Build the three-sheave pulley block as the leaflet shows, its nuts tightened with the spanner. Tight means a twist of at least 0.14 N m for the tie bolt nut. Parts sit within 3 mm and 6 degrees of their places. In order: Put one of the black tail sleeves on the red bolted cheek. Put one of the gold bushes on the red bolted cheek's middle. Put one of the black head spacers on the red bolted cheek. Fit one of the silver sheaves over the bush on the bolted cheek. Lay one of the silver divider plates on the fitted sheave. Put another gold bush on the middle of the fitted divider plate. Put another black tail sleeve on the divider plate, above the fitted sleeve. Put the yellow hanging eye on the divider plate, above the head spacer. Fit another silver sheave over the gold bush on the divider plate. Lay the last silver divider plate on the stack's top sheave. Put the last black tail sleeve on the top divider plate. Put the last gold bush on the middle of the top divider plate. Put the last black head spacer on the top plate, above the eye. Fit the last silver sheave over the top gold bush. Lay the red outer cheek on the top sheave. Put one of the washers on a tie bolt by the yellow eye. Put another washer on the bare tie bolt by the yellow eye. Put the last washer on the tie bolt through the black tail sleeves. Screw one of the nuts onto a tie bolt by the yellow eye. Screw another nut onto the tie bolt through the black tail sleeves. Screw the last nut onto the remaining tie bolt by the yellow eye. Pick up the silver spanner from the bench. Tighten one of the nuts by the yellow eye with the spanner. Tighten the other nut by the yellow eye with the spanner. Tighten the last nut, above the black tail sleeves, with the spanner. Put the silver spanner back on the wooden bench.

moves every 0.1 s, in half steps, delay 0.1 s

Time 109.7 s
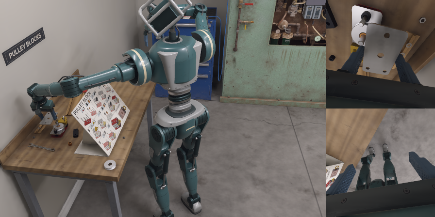C534 R480679700500600500582500557110e553636716 L329741585501598521400500508064e390664537

L543498495
L538498495
L530500497
L518504499e510506491
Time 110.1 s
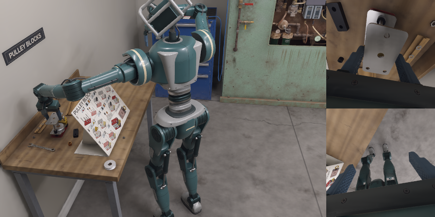C534 R481679700500600500582500557110e553636716 L338741584501598521400499508064e395665530

L506508498500502500500e502508499
L500508500
L500510500
L500510500
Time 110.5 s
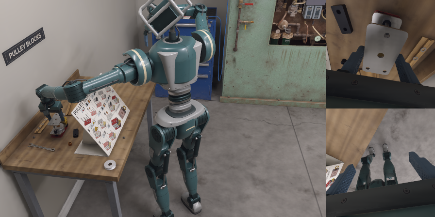C534 R480679700500600500582500557110e553636716 L340743584501598521400500508064e396666529

L500510500
hold
hold
L500498500
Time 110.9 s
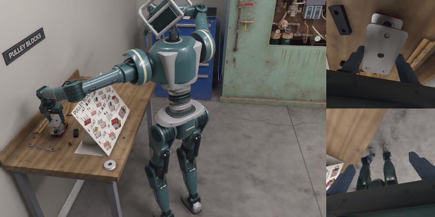C534 R480679700500600500582500557110e553636716 L340745584501598521400499508064e396666530

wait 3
L500516500
L500534500
L500540500
L500532500
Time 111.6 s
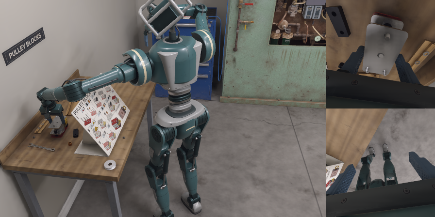C534 R481679700500600500582500557110e553636716 L340749584501598521400499509064e395665531

L500516500
hold
hold
hold
